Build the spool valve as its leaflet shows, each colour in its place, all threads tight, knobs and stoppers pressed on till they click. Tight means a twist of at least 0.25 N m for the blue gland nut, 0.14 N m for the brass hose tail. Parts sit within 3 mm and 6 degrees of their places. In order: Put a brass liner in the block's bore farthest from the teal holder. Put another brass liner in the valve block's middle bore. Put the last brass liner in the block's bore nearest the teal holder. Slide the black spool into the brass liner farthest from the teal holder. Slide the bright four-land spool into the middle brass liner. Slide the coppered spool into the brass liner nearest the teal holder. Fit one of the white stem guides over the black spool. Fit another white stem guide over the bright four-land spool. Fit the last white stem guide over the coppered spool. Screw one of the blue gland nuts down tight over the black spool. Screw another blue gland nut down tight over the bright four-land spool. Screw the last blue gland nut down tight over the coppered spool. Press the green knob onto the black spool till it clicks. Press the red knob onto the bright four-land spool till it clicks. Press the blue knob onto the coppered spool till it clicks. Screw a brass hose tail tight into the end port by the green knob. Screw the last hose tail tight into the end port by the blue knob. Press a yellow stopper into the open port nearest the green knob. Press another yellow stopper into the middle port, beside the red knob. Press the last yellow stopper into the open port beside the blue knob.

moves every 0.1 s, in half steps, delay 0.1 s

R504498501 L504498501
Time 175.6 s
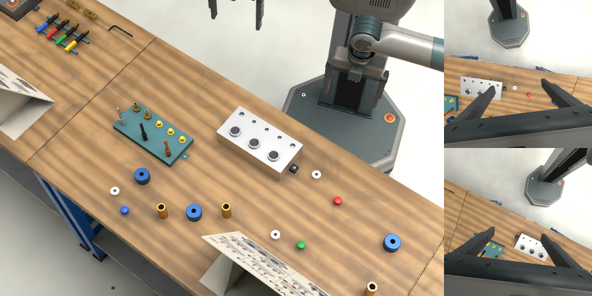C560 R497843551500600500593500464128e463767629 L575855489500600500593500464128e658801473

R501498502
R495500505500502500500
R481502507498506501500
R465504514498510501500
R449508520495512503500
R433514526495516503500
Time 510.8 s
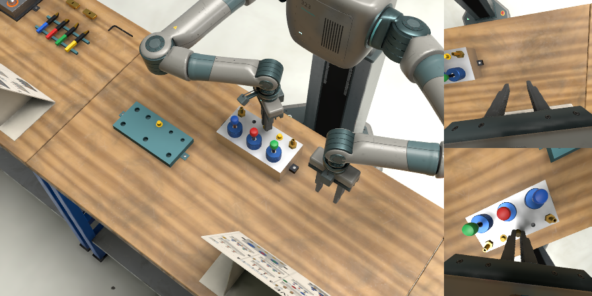C560 R518908500500600500467500595012e440849530 L558891431499600500578500438048e642818420

R499498504
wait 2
R499500504
R501504504
R503508505
R503510505
R501510504
R499510504
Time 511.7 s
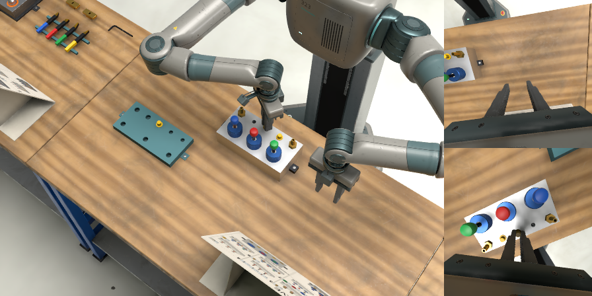C560 R518909500500600500467500595012e440850530 L558891431499600500578500438048e642818420

R499512504
R499512502
R499512504
R499514504
R499512504
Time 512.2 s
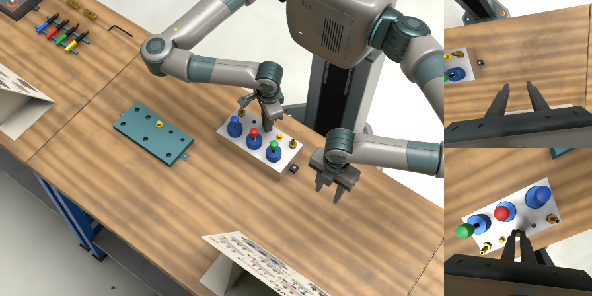C560 R519911500500600500467500595012e440852531 L558891431499600500578500438048e642818420

R499514504
R499516504
hold
R499498504500500500500
hold
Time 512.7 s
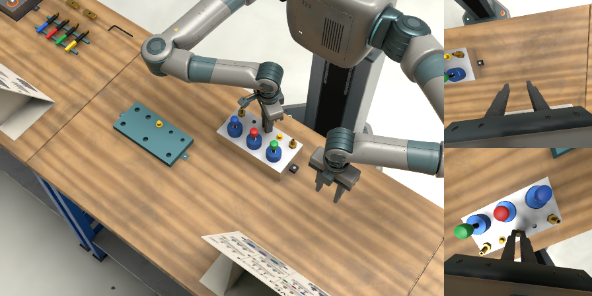C560 R519912500500600500467500595012e440853531 L558891431499600500578500438048e642818420

hold
hold
hold
hold
R499498504500500500514
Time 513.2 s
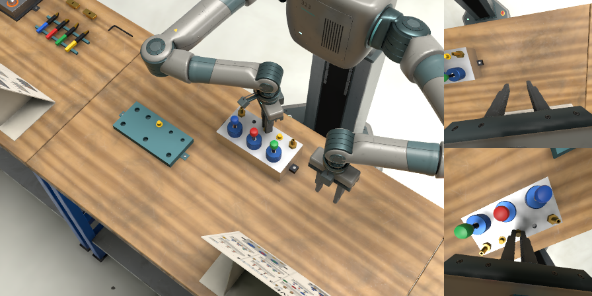C560 R519912500500600500467500595012e440853531 L558891431499600500578500438048e642818420

R499494504
R499478504
R497462505
R488452515500502500500
R471450532500508500500
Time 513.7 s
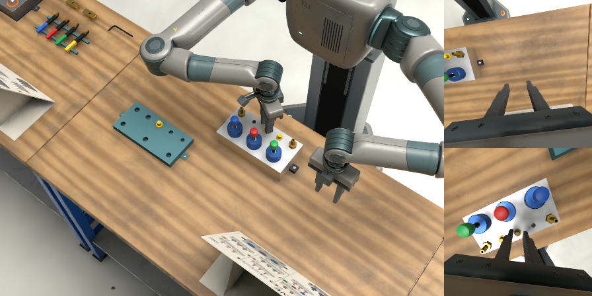C560 R518909501500600500467500595026e440851531 L558891431500600500578500438048e642818420

R440450554500520500500
R411452571500534500506
R383460574502546501500
R367470566502552501500
R353484546502556501500
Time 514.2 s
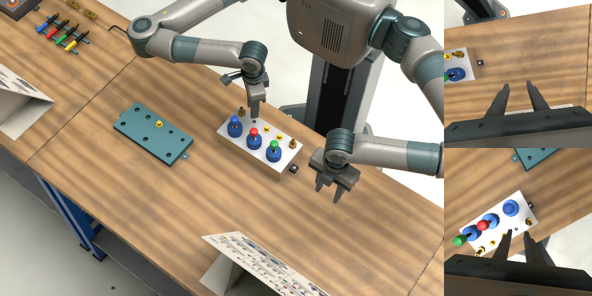C560 R505899511500600500484501599032e429844546 L558891431499600500578500438048e642818420

R348498526500556500500e440492664
R345512508500556500500
R343522497500554500505
R345530492501554502500
R343538489501554502500
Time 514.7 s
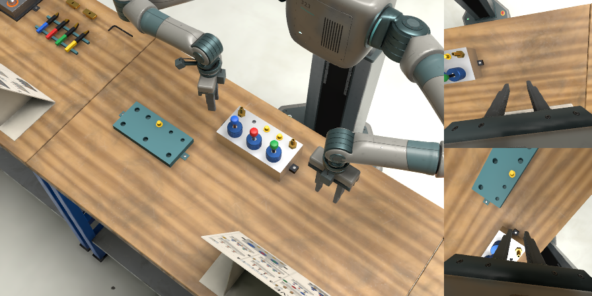C560 R473899516501600500524500597037e417843579 L558891431499600500578500438048e642818420

R347544492499554504497
R348548495499552504500
R364550499499544504500
R384548500499532504500
R421546500499520502500
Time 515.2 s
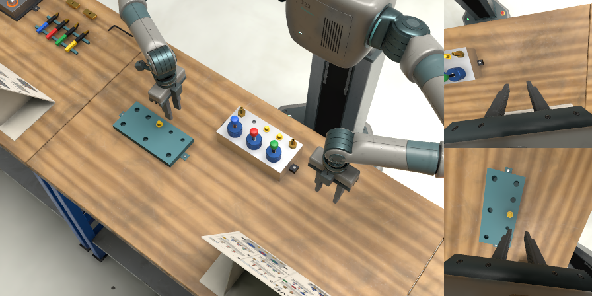C560 R441908515501600501559499581034e415847595 L558891431500600500578500438048e642818420

R457538499e501508504
R482526499e500502500
Re501504498
hold
R504500501499500502500
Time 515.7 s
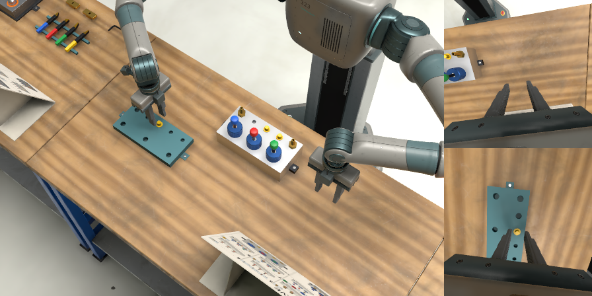C560 R430916515500600500566499575034e415848598 L558891431500600500578500438048e642818420

hold
hold
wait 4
R502498501
hold
hold
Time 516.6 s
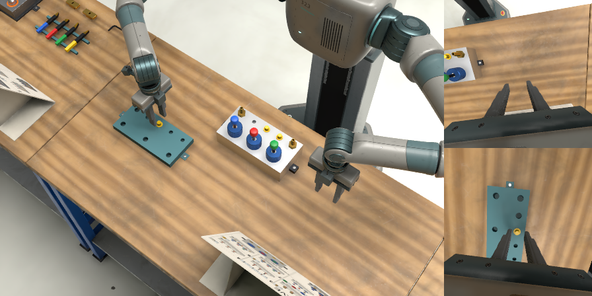C560 R430916515500600500566500575034e415849598 L558891431500600500578500438048e642818420

hold
R501508498
R501520496
R501528498
R502526499
R502518501
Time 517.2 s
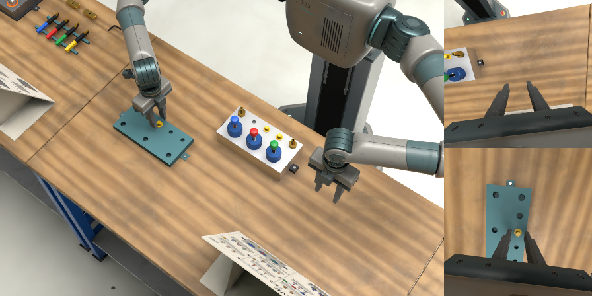C560 R430919514500600500566500575034e416850598 L558891431500600500578500438048e642818420

R502510501498500499466
R501504502
R501502502
hold
hold
hold
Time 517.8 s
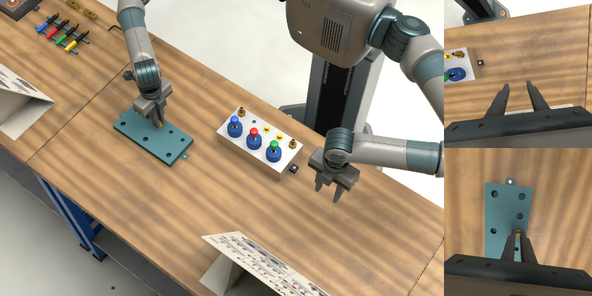C560 R430921514500600500566500575012e416851598 L558891431500600500578500438048e642818420

hold
R501480502
R506460502500498500500
R523440500500494500500
R548432498502488501500
R585426498502474501500e498470462
R616422498500458500500e499466450
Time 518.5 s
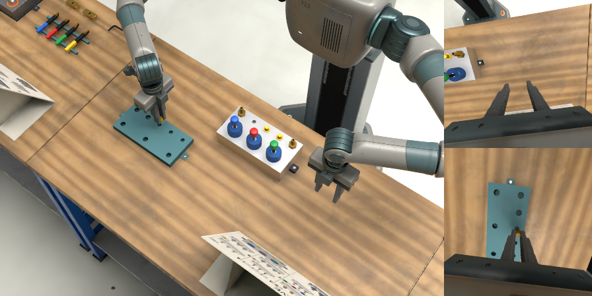C560 R433914514500600500564500577012e415849597 L557891431500600500578500438048e642818420

R638424504501446498500
R648430513501442498500
R654440520502440499500
R657450523502438499500
R659464516502438499500
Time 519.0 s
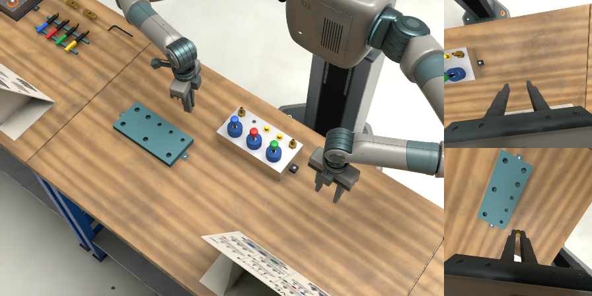C560 R461898514499600499532501595012e416842585 L558891431500600500578500438048e642818420

R662476504502438499500
R663494488502438499500e548494345
R657512471501438498500
R636540464501446498500
R609562465501456498500
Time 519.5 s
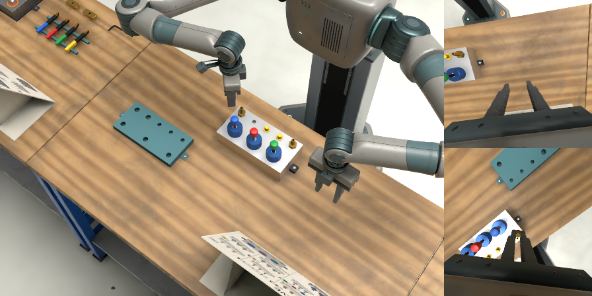C560 R494895513499600500487500599012e423840556 L558891431500600500578500438048e642818420

R568568477499472498500
R534560490
R511538499
R503520503
hold
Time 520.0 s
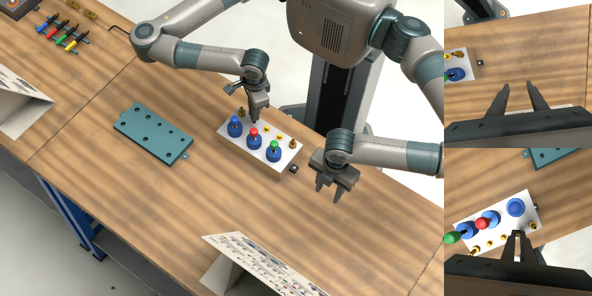C560 R508907508500600500467500595012e432849541 L558891431500600500578500438048e642818420

R501500502500500500500
hold
R499498502
hold
hold
hold
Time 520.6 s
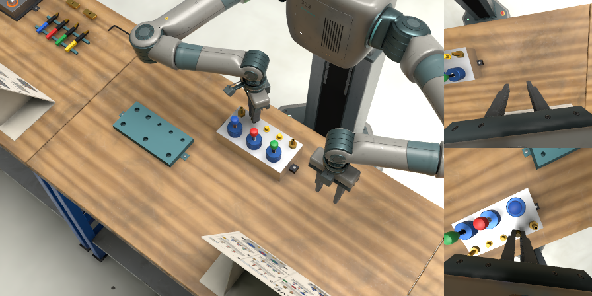C560 R509908508500600500467500595012e432850541 L558891431499600500578500438048e642818420

hold
R499500504
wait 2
R499500504
R499504504
R499508504
R499510504
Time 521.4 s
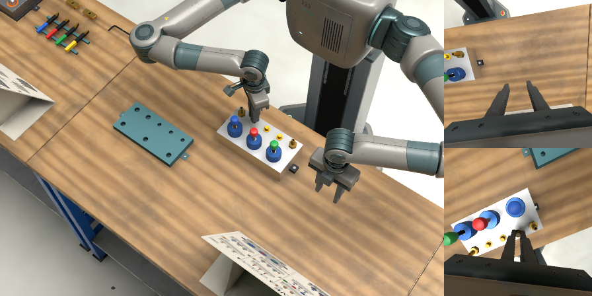C560 R508908508500600500467500595012e432850542 L558891431499600500578500438048e642818420

R499510502
R499510502
R501512502
R501512504
R499514504
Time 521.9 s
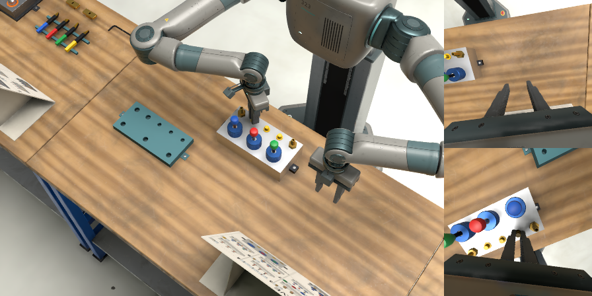C560 R508911508500600500467500595012e432852542 L558891431499600500578500438048e642818420

R499512504
R499512504
R499514504
R499516504
R499500502
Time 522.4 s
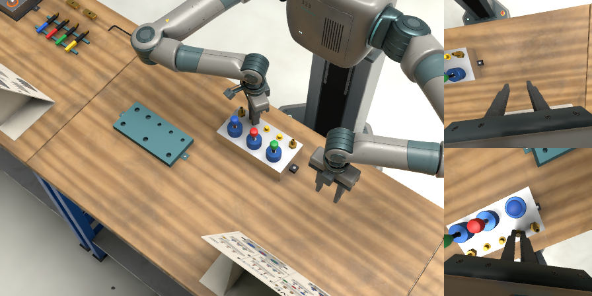C560 R509912508500600500467500595012e432853543 L558891431499600500578500438048e642818420

R499500504
hold
hold
hold
hold
R499498504500500500514
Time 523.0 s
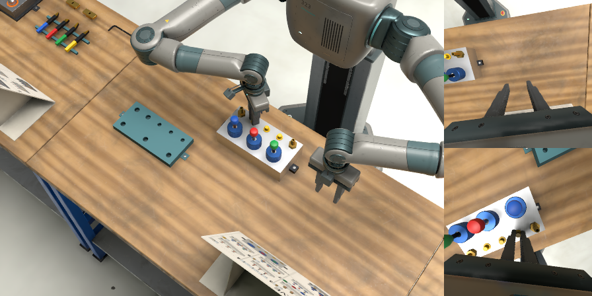C560 R509912508500600500467500595012e432854542 L558891431499600500578500438048e642818420

R499494504
R499480504
R498460506
R491442512
R476430520500500500510
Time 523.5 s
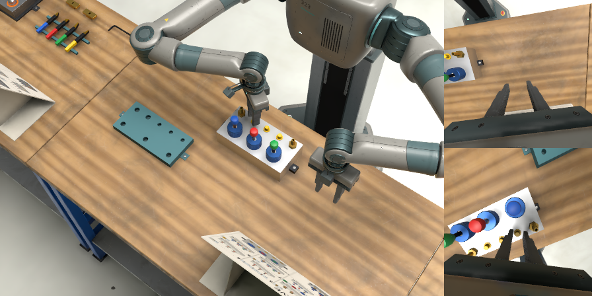C560 R508909508500600500467500595026e432852542 L558891431500600500578500438048e642818420

R448414532
R421406539500500500511
R395408538e443434611
R376424529e444420634
R371456517e452446634
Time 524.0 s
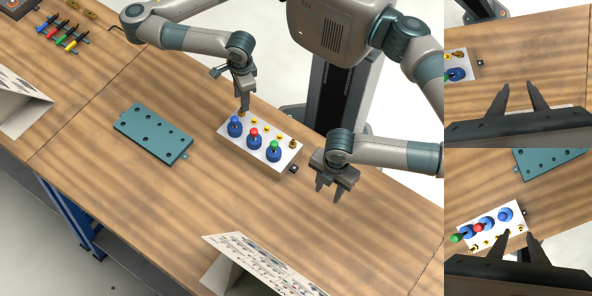C560 R497892514500600499467500595047e424839555 L558891431499600500578500438048e642818420

R376486508e467476615
R406516504
R438528500
R469524500
hold
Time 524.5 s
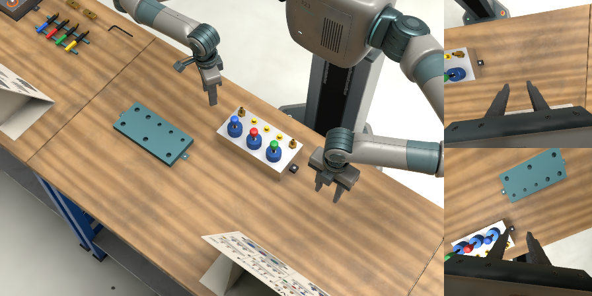C560 R474889516501600500467500594047e417834577 L558891431500600500578500438048e642818420

R498504501
hold
hold
hold
hold
